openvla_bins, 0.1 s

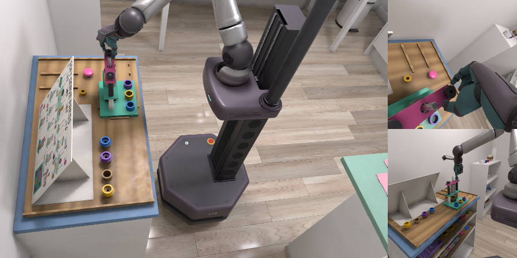R -322 -293 1262, -16 57 80, -70 -64 31, 24, tips 15 20 125, 15 74 126, 6 43 74, -10 40 66, -21 39 60. Base. Camera 1116, 17 -58 -79

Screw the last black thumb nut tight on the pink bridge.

129 129 128 135 105 95 64 128 128 128 128 128 128 128 128 128 128 128 128 128 128 128 128 128 128
